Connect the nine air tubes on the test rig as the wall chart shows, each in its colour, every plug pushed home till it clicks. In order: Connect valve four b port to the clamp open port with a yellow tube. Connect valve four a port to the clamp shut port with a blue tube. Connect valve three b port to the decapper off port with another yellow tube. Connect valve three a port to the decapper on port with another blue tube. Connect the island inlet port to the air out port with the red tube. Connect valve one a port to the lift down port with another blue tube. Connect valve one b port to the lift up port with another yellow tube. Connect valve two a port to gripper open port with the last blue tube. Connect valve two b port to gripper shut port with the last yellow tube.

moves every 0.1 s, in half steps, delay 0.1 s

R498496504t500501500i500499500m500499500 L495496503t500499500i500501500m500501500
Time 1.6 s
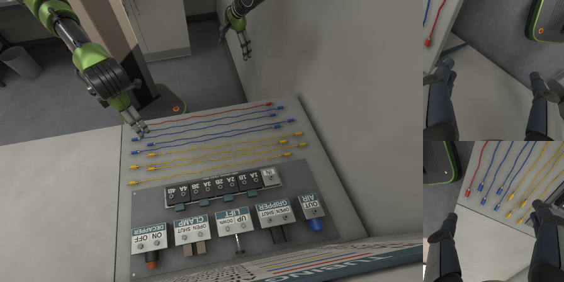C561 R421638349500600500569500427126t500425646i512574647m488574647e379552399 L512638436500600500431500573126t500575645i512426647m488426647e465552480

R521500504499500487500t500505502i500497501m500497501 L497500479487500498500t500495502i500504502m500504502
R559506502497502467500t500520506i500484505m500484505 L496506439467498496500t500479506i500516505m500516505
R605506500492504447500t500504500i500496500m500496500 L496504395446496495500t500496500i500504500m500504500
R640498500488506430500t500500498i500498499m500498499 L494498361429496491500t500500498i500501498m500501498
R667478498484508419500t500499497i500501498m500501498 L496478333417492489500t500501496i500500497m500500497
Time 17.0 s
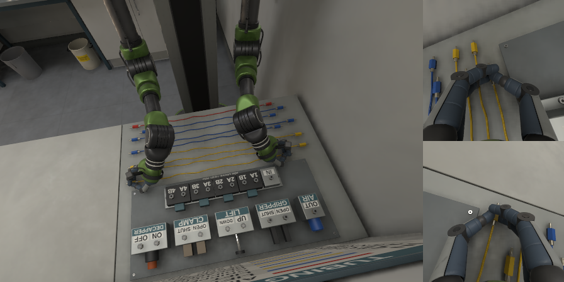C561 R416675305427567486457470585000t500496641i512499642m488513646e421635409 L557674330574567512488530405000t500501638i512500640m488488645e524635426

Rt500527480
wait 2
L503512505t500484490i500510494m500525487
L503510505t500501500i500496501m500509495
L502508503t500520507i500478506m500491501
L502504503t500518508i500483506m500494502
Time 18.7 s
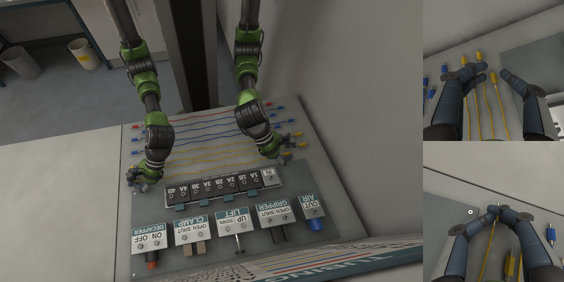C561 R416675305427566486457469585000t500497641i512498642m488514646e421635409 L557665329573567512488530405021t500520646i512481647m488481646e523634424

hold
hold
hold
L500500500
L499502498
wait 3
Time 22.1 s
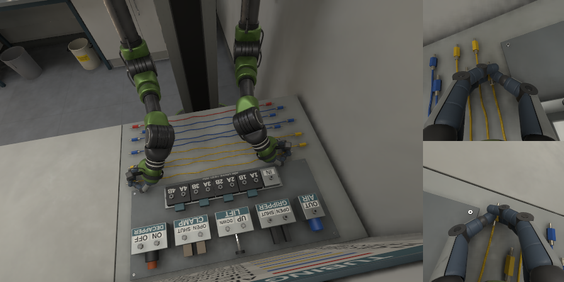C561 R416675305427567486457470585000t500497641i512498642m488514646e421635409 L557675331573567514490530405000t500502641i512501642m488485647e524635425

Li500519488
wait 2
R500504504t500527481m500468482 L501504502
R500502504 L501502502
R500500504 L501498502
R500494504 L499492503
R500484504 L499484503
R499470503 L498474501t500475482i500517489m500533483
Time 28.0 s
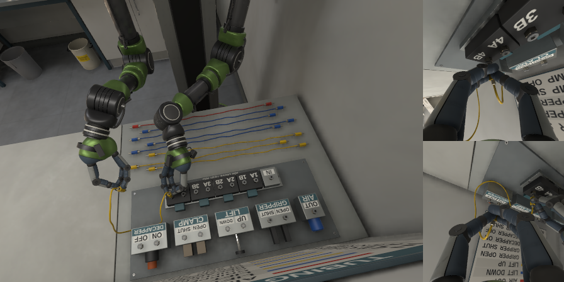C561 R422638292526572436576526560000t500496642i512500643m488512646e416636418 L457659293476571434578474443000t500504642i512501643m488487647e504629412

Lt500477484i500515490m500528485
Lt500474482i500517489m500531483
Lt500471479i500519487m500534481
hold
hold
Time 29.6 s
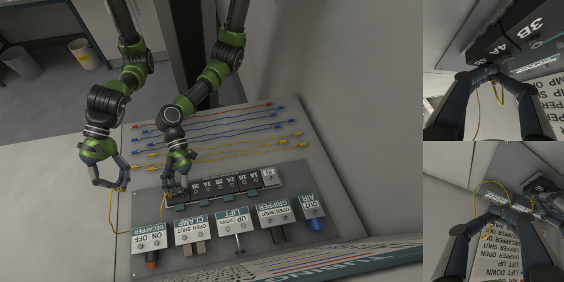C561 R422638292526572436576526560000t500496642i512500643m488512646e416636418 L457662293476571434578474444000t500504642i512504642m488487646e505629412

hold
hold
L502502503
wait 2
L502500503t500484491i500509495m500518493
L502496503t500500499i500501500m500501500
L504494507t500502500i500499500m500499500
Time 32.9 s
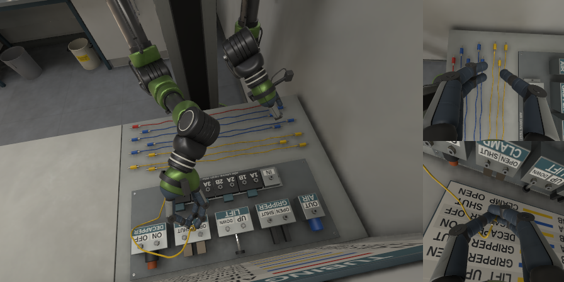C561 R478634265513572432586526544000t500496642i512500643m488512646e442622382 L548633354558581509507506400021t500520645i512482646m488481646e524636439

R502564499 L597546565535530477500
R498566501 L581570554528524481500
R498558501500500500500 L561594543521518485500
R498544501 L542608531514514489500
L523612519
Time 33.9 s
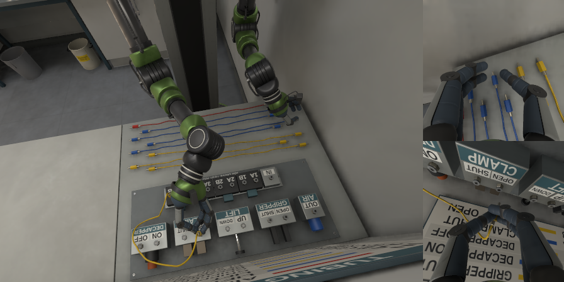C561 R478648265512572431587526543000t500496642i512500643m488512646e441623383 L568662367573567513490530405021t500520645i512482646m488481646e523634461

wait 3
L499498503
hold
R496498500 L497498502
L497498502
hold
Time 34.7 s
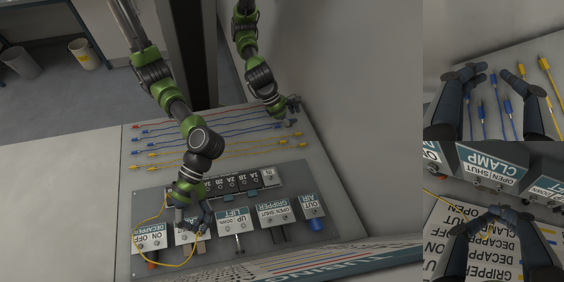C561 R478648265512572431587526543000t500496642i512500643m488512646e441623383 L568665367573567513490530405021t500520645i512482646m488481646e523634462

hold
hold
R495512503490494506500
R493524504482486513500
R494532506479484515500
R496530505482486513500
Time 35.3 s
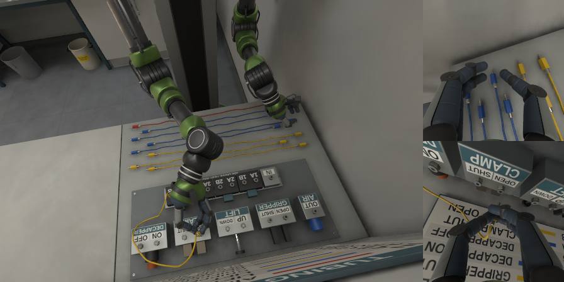C561 R478650264512569429585530544000t500496642i512500643m488512646e440624385 L568665367573567513490530405021t500520645i512482646m488481646e523634462

R498524504488490507500
R498520504
R499516503
R498514501
R498514501
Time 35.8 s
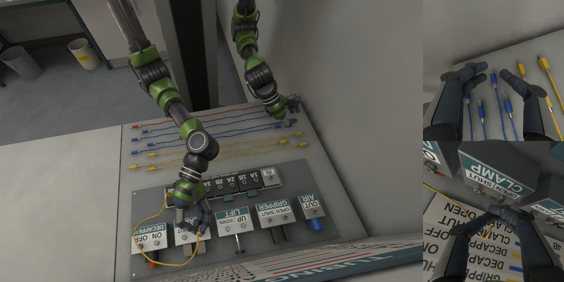C561 R477655265513564425580538547000t500496642i512500643m488512646e438626388 L568665367573567513490530405021t500520645i512482646m488481646e523634462

R498512501
R498512501t500514493i500493497m500483493
R498514501t500517490i500490495m500480491
Rt500521487i500487493m500477489
Rt500524484i500485491m500475487
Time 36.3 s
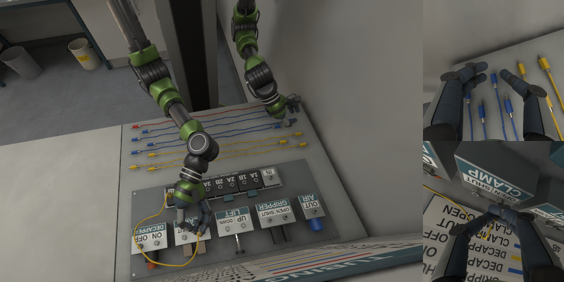C561 R477656265514564424580538547000t500496642i512499643m488512646e438626388 L568665367573567513490530405021t500520645i512482646m488481646e523634462

Rt500527481i500483489m500472485
Rt500529478i500481487m500469483
hold
Ri500483488
Rt500526481i500486490m500472485
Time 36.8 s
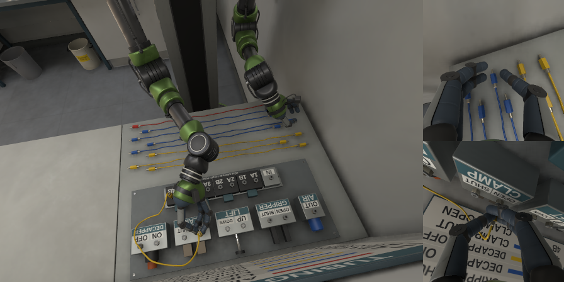C561 R477657265514564424580538547000t500496642i512496642m488512646e438626388 L568665367573567513490530405021t500520645i512482646m488481646e523634462

R497504502t500512493i500499498m500483493
R497502502t500494502i500514504m500498499
R498500501t500488503i500518504m500503500
R500494500507502500500t500488503i500515504m500504500
R501486497521506499500t500489503m500505501
R501476495535508500500t500496501m500503501
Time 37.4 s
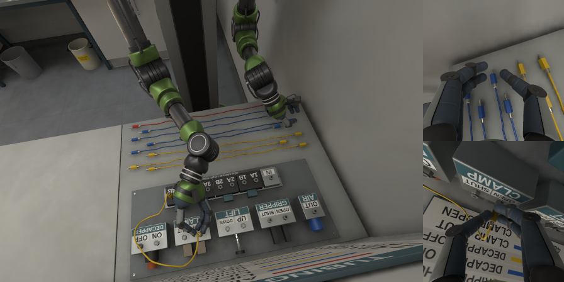C561 R477657265513565425580538547009t500487644i512512646m488514646e438626388 L568665367573567513490530405021t500520645i512482646m488481646e523634462

R499468491549512501500m500501500
R499470491551510500500t500503499i500499499m500498499
R499476491542508500500t500508497i500495498m500494498
R500486496528504500500t500516494i500488496m500488496
R497492499516502500500t500524487i500480492m500481492
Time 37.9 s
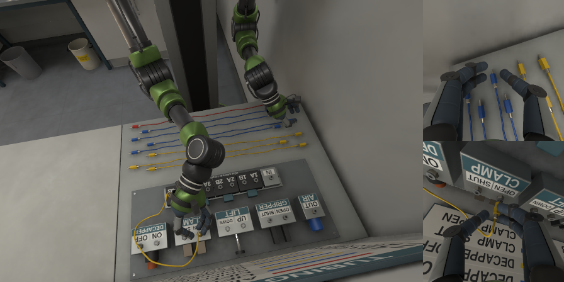C561 R477653263509583445583524550012t500485645i512513646m488515646e443619377 L568665367573567513490530405021t500520645i512482646m488481646e523634462

Rt500527482i500477488m500476488
Rt500522486i500482491
R498504501t500513493i500489495m500482492
R498512501t500508497i500494498m500487495
R498522504t500504500i500498500m500491497
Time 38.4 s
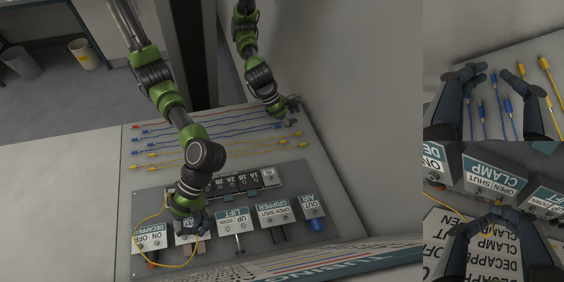C561 R477652263509587451583520551000t500498639i512501642m488509645e444617374 L568665367573567513490530405021t500520645i512482646m488481646e523634462

R496534505t500508497i500494498m500488495
R494544506t500512494i500490495m500484493
R494552506t500515491i500487493m500482491
R494556506t500518489i500485492m500479490
R493552504t500520487i500484490m500477488
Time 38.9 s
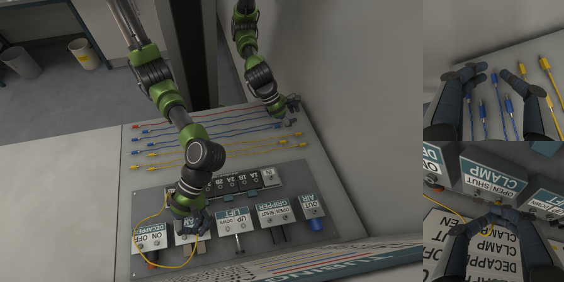C561 R477654263510586449584521551000t500498640i512501643m488509644e444617375 L568665368573567513490529405021t500520645i512482646m488481646e523634462

R493552504t500522486i500484490m500476488
hold
R492540502
R494522501
R495512499
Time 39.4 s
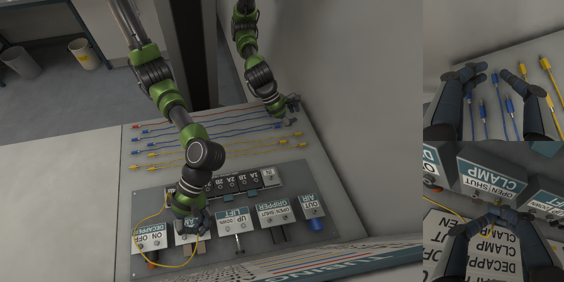C561 R478655264510585448584521551000t500498639i512499642m488509644e444618375 L568665368573567513490529405021t500520645i512482646m488481646e523634462

hold
hold
hold
hold
R494508501t500518489i500488493m500478490
R494504501t500505497i500500498m500490496
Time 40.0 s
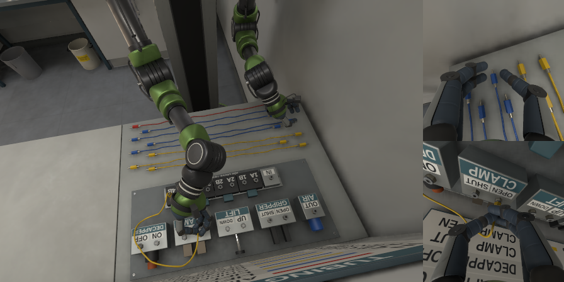C561 R478654263509586450583521551000t500498639i512499642m488509644e444617374 L568665367573567513490530405021t500520645i512482646m488481646e523634462

R493498504t500489504i500514503m500504501
R492492510t500483506i500518504m500509502
R491472520t500480507m500510502
R491450531t500487504m500509502
R491420540501500502500t500496501m500504501
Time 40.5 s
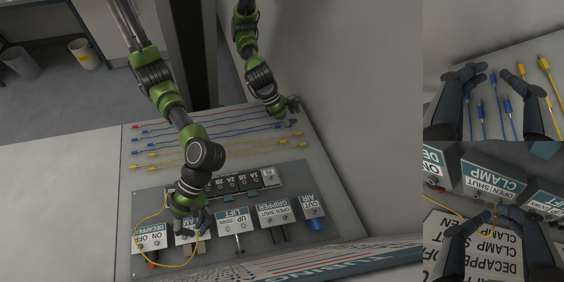C561 R476652265509587451584520551018t500481645i512516646m488517646e443619376 L568665367573567513490530405021t500520645i512482646m488481646e523634462

R489402544502498503500m500500501
R482402548508492509500m500499500
R473418553515484517500
R460446566524474528500t500501500
R448470577531464537500
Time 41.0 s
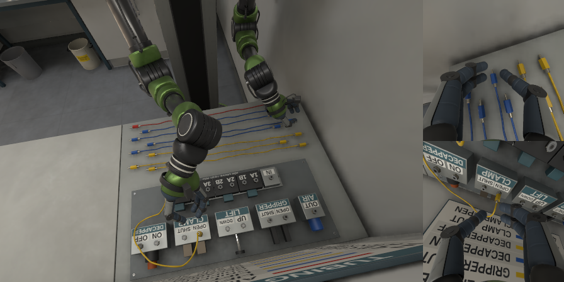C561 R474636273507589454581522555022t500480646i512518646m488519647e443620378 L568665367573567513490530405021t500520645i512482646m488481646e523634462

R435486595538456545500
R428494606544448551500
R419498618548442557500
R415500627550436561500
R414500633550432564500
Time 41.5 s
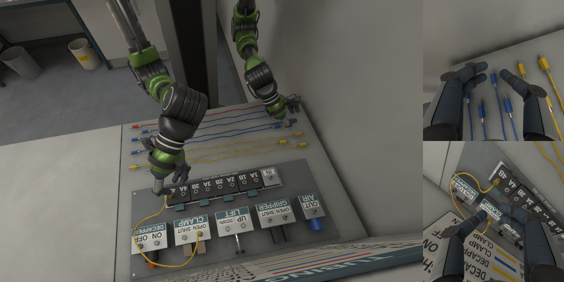C561 R460633295486597481548524585021t500480646i512518646m488519647e438626387 L568665367573567513490530405021t500520645i512482646m488481646e523634462

R413500636551428565500
R413500636550428564500
R414502633549428562500
R417512626544432558500
R424526618539436554500
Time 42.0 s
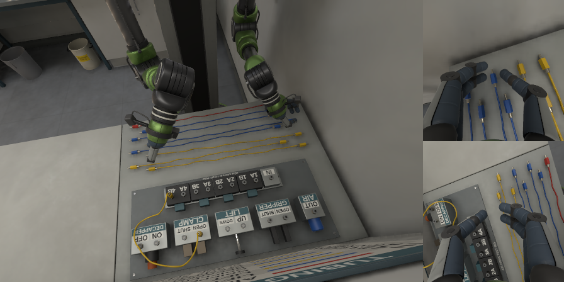C561 R442633322450586497495501600021t500480646i512518646m488519647e429633404 L568665367573567513490530405021t500520645i512482646m488481646e523634462

R433550603535442547500
R441572589529450541500
R455594569523462531500
R467608550515472521500
R481612530509484511500
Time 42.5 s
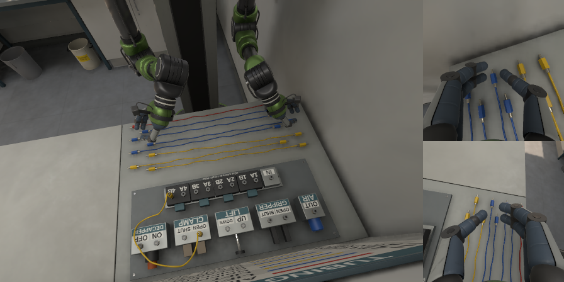C561 R430643339429570492465475590021t500480646i512518646m488519647e417636422 L568665367573567513490530405021t500520645i512482646m488481646e523634462

R491606517
R498586508
R500564504
R499538503500500500500
hold
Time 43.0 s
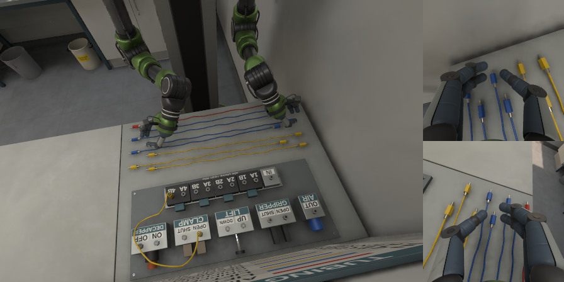C561 R428663343426567489460470586021t500480646i512518646m488519647e410636431 L568665367573567513490530405021t500520645i512482646m488481646e523634462

hold
hold
hold
R497510507500498500500 L499508505
R494520510500496500500 L497520511502502499500
R492534514 L497534514
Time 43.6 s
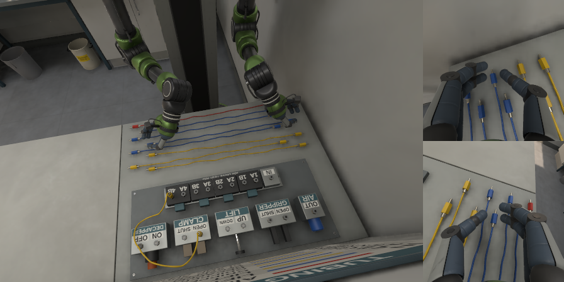C561 R428665343426567489460470586021t500480646i512518646m488519647e410635432 L568665367573567513490530405021t500520645i512482646m488481646e523634462

R493542516500496500500 L497542514503504501500
R496546512 L499544510
R496544509 L500542507
R498536504 L500534504
R498528504 L500526504
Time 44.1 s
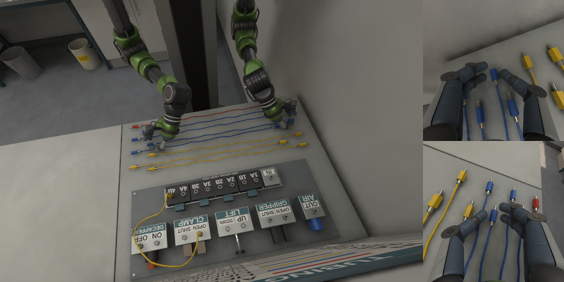C561 R427673345427567488458470585021t500480646i512518646m488519647e407635435 L568673369573567513488531406021t500520645i512482646m488481646e523633465

R499518503 L499516503
Lt500501501
Rt500503501i500496501m500494500 Lt500498501i500505500m500504500
hold
Rt500503501i500495500m500494500 Lt500498501i500505500m500505500
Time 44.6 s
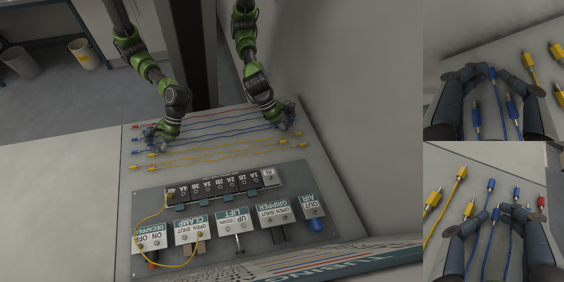C561 R427675345427567486458471586017t500484645i512518646m488518647e407635435 L568675369574567512488530405017t500516644i512482646m488482646e523633465

Rt500503501i500494500m500494500 Lt500499501i500505500m500505500
R495512508504500500500t500503501i500494500m500493500 Lt500499502i500505500m500505500
Rt500504500i500494499m500493499 Lt500498501i500505500m500505500
Rt500499500i500494499m500498499 Lt500502501i500505500m500501500
Ri500494500 Li500505500
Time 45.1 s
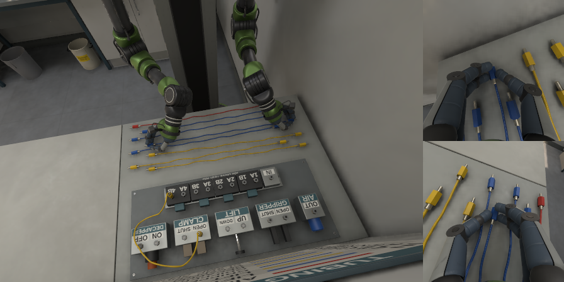C561 R427675345427567486457471585005t500489646i512509647m488513648e407635435 L568675369574567512488530406006t500512645i512491647m488487647e523633465

Lt500495498i500505498m500506498
Ri500495500 Lt500480490i500515492m500517493
Rt500499500i500499499 Lt500468480i500523485m500528486
Rt500514494i500488494m500487495 Lt500468477i500523484m500532482
Rt500527484i500478486m500476488 Lt500472479i500520487m500532483
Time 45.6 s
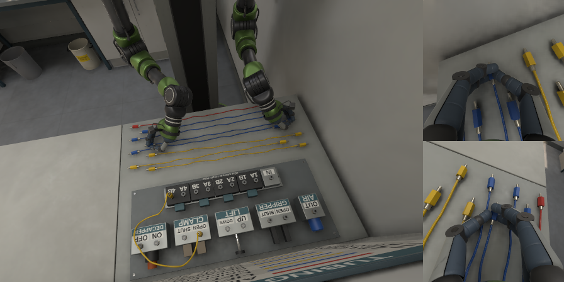C561 R427675345427567486457470585003t500488644i512504647m488513647e407635435 L568675369574567512488531406000t500504641i512501642m488487646e523633465

Rt500534476i500473482m500468482 Lt500474481
Rt500530478 Li500518489
Ri500479486
Rt500527481
hold
hold
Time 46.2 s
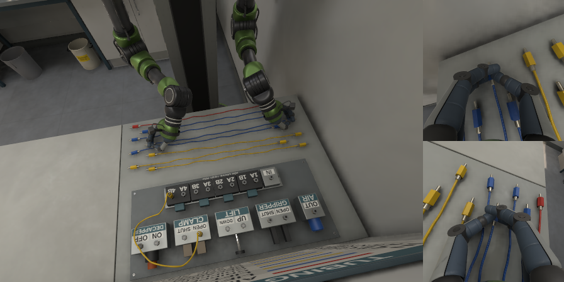C561 R427675345427567487457470585000t500496641i512494641m488513646e407635435 L568675369574567512488531406000t500504641i512502642m488487646e523633465

R498508504 L499506503
R498506504 L499504503
R498502504 L499498503
R498496504 L499494503
R498482504 L498482504
R498464504499502498500 L494468501498498501500t500475483i500516490m500531484
R499442503496506493500t500523485i500486491m500472486 L486450499492496502500t500480488i500512493m500527487
R498424501492512486500t500518489i500490494m500477489 L472436496486490508500t500485492i500508496m500522490
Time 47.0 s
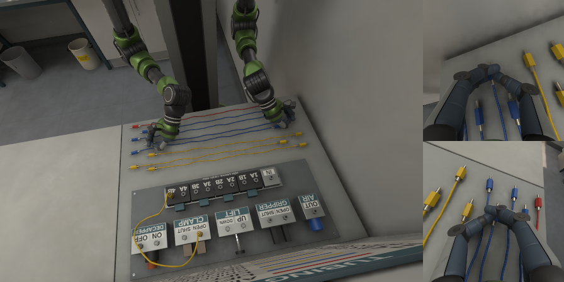C561 R427672345427567488458470585000t500496641i512494641m488513646e407635435 L567672369573567513488531406000t500504641i512502642m488487646e523633465

R498408501484524473500t500513494i500494497m500481492 L445422491476480514500t500490495i500504498m500517493
R496396500476536461500t500509496i500497498m500484494 L417412486467472522500t500491496i500504498m500516494
R493392500469546448500 L383408479454464532500t500489495
R490392499465554437500t500510495i500495497m500484493 L355410472445458540500t500485492i500508495m500518492
R489400490460562429500 L331416459437454551500t500482489i500511494m500521490
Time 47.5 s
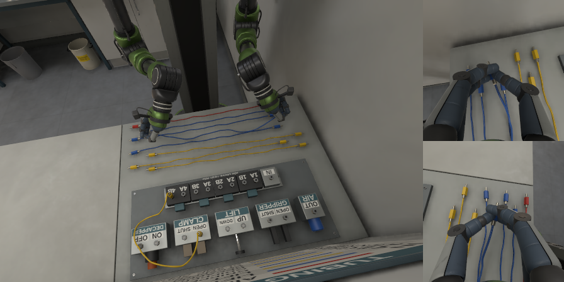C561 R426653345443582491472491596000t500495641i512496643m488513647e408635435 L553656366561579508501509400000t500505642i512501643m488488647e527634461

R491412477453566421500 L316426442431452560500t500478486i500514491m500524487
R495434456451568418500 L310444420428452566500t500475483i500516490m500527485
R498456438449568414500t500514493i500491495m500481491 L310464399427452574500t500473480i500518488m500530483
R499476421447564415500t500518490i500488493m500478489 L317480381428456578500t500471479i500519488
R504488409448560417500t500521487i500486491m500475487 L328492368430460581500i500518488m500531482
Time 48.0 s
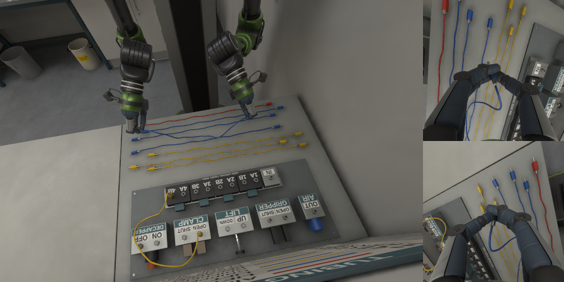C561 R426639337488597477523525594000t500495641i512496643m488513647e411635436 L515645352524595480538472412000t500505642i512503642m488488646e527636447

R508496400448554421500t500524484i500483489m500472485 L340496358435468578500t500472479
R509500394452548428500t500526481i500481487m500469483 L351500351440472575500
R512502391456540438500t500527480i500481487m500468482 L363500349449478567500
R513502390463532450500t500528480 L373502350459484557500
R514500394474522464500i500482487 L390506358472490542500
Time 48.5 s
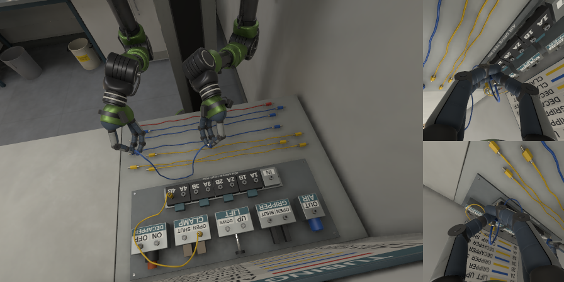C561 R428639318519583448564530570000t500496641i512494642m488513647e413635436 L486644325489583446569468436000t500505642i512504641m488488646e521636435

R513500401484514477500 L406510370481494527500
R513498416490506487500 L430516390
R512498430t500523485i500485490m500471485 L454520411
R509498453t500519489i500489493m500475488 L476526440
R506498471t500514493i500493496m500480491 L493526465
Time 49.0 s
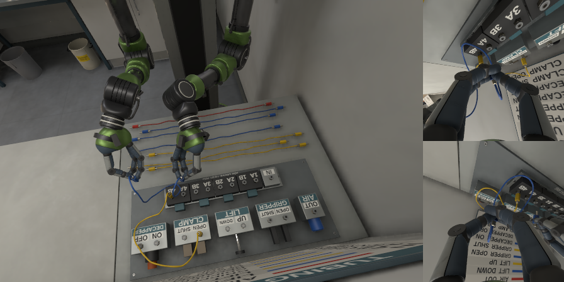C561 R431639298526572436576526560000t500496641i512494642m488513647e416636423 L467646300477572435578474443000t500505642i512504641m488488646e510632418

R504498488t500510496i500496498m500484493 L500524484t500473481i500515490m500529484
Rt500510495 L503516493498500501500t500478486i500511493m500525487
R503498501t500511495m500483493 L502510499t500483490i500507496m500521490
Lt500488494i500503498m500516493
Lt500489495m500515494
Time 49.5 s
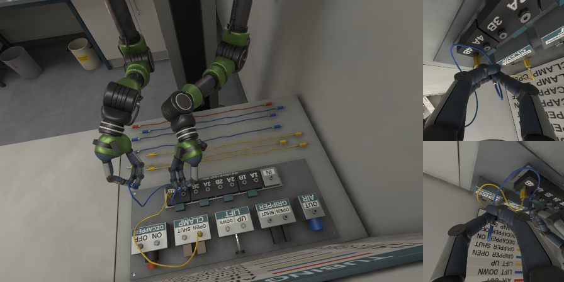C561 R431639294526572435576526560000t500495642i512496643m488512647e416636420 L466650295476572435578474443000t500505642i512503642m488488647e509631415

Ri500493496
Lt500488494
Rt500512494 Lm500516493
hold
hold
R502500503 L503498501
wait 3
L504512502490510494500
L505524504481518488500
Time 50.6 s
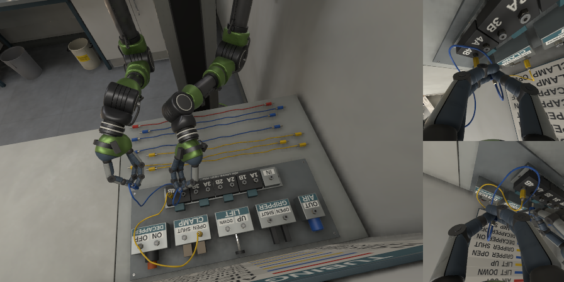C561 R432639294526572435576526560000t500495642i512496643m488512647e416636420 L466651295476572434578474443000t500505642i512501643m488488647e509631415

L506534506477520486500
L504530507481516488500
L501524506489510493500
R501498502 L500520504493506497500
L499516503
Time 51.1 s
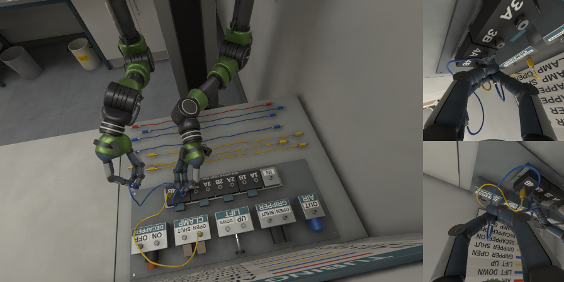C561 R432639294526572435576526560000t500495642i512496643m488512647e416636420 L467656295474566429569461439000t500505642i512501643m488488647e512633420

L501516502
L501514502
L501514502
L502514503t500486493i500507497m500517493
L501514502t500483490i500510495m500520491
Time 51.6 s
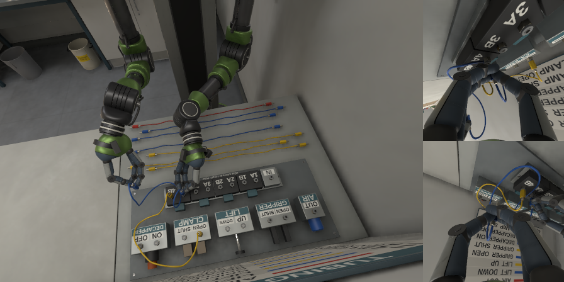C561 R432639294526571435576526560000t500495642i512496643m488512647e416636420 L467659295473565428569461439000t500505642i512501643m488489646e512633421

Lt500479487i500513493m500523489
L503512501t500476484i500515491m500526487
Lt500473481i500517489m500528485
L503506501t500470478i500519487m500531482
hold
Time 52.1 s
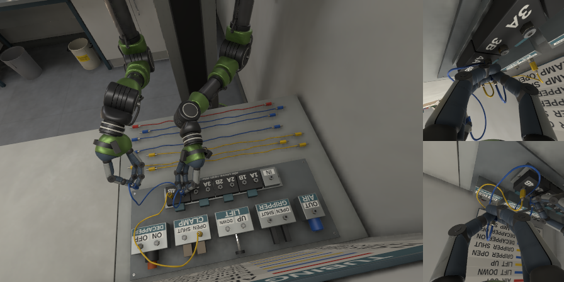C561 R432639294526572435576526560000t500495642i512496643m488512647e416636420 L467660295473564428569461439000t500505642i512504642m488489646e512633421

Li500517488
Lt500474481i500514490m500528484
L503504501t500487492i500501497m500516492
L503502501t500505501i500486503m500501498
L503500501t500512503i500481504m500496500
L501494502508498498500t500512504i500484505m500495501
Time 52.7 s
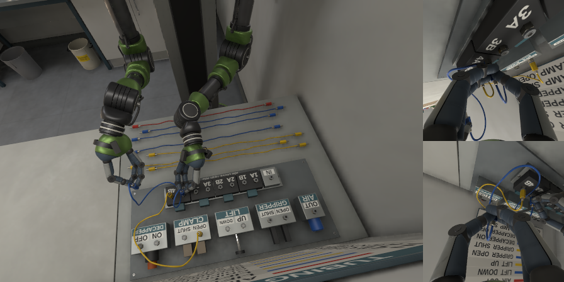C561 R432639294526572435576526560000t500495642i512496643m488512647e416636420 L467660295473565429569461439000t500506642i512498643m488489645e512633421

L499484498521494497500t500510503i500490503m500495502
L497474495535490496500t500503501m500497501
L495468491548486495500m500499500
L498472492548486495500t500497499i500502499m500502499
L498478492542490496500t500493497i500506498m500506498
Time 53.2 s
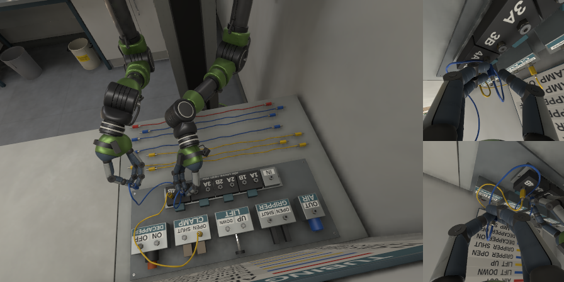C561 R432639294526572435576526560000t500495642i512496643m488512647e416636420 L467657294480580443572473436015t500517645i512485646m488484647e507629411

L500486496527494498500t500495500i500505500m500505500
L502492499515496498500
Lt500499502i500502501m500503501
Lt500497501i500504501m500499500
Lt500495500i500505500
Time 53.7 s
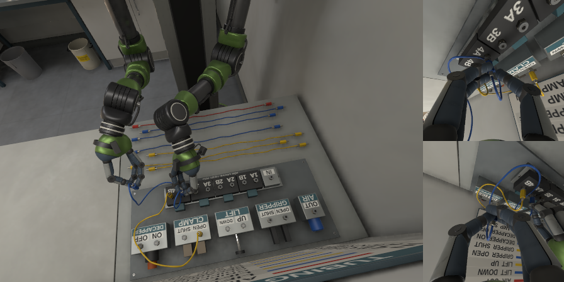C561 R432639294526572435576526560000t500495642i512496643m488512647e416636420 L467655293483587453574480436005t500512646i512490646m488488647e504626405

Lt500494500i500505500
L501504502t500493497i500505498m500507498
L502512503t500483490i500514493m500518493
L502520503t500481488i500515492m500520492
L503530505t500481489i500514493m500520492
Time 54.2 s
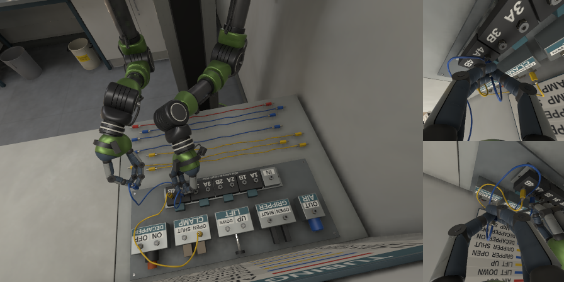C561 R432639294526571435576526560000t500495642i512496643m488512647e416636420 L466656293483586453574480436000t500504643i512498645m488488646e504626405

L506540506t500480487i500515492m500522490
L509550507t500477485i500517490m500525488
L511554507503500498500t500475483i500519489m500527487
L511552507t500472480i500521487m500529485
L511550507i500520487
